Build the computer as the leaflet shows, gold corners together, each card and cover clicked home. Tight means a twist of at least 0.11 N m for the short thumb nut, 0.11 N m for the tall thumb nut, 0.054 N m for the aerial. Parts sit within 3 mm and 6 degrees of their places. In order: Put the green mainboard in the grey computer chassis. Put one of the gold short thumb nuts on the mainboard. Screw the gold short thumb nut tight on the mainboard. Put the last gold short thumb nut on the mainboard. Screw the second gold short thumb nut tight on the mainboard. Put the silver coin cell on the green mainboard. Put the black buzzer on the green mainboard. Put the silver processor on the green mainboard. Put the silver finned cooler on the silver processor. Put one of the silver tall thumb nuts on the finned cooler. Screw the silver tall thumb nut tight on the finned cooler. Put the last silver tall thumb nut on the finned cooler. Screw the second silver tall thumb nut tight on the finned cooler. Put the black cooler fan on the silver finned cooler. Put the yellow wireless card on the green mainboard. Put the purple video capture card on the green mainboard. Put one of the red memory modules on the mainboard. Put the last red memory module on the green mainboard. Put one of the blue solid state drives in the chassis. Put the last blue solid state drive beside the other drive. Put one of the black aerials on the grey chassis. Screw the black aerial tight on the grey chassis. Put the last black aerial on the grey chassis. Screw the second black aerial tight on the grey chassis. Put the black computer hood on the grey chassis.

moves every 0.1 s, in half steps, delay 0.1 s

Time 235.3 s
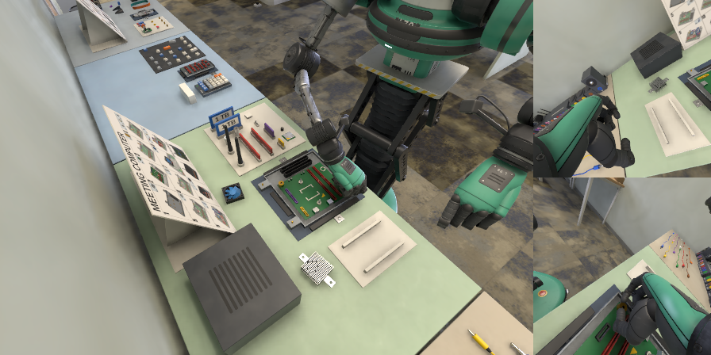C552 R552667373501600501578500437004t517532607i518559609m507544564r491541557l479541552e522616468 L585618322500600500573500568024t517480607i516426608m506456574r490460566l479461559e679598365

R499502498500534500500
R499502498500534500500
R499502498500534500500m500501499r500502499
R497502499501536502500
R497500497501536502500
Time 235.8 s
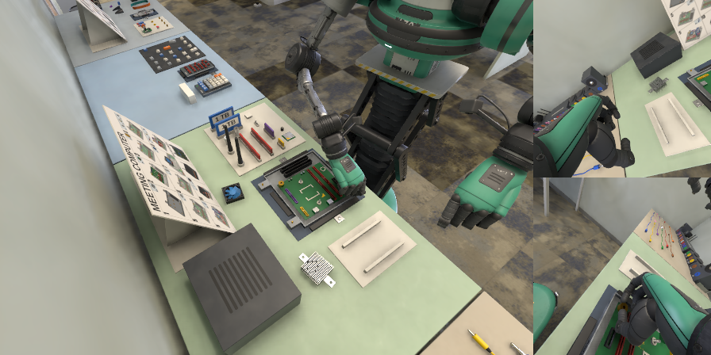C552 R552667373501600501556500417004t513532607i518559609m507545563r490542556l478542551e524619474 L585618323500600500573500568024t517480607i516426608m506456574r490460566l479461559e679598365

R497500499500534500500
R497500499500534500500
R497500499500534500500t510521487
R496500500500532500500
R496500500500522500500
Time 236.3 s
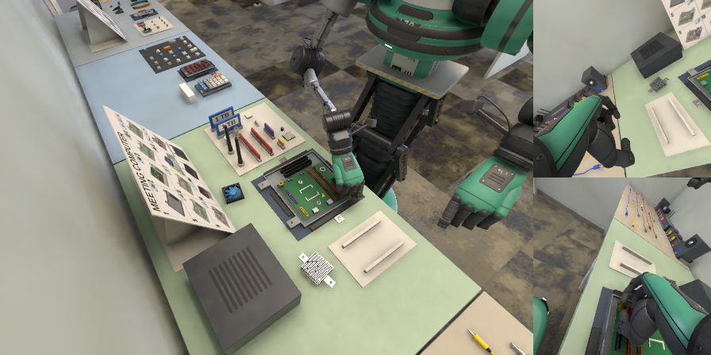C552 R553667373501600501530501404004t511533607i519559609m507545562r490543556l478542551e528622478 L586618322500600500573500568024t517480607i516426608m506456574r490460566l479461559e679598365

hold
hold
R495500498500514500500
R495500498500526500500t512521486i504481486
R494500501501532502500
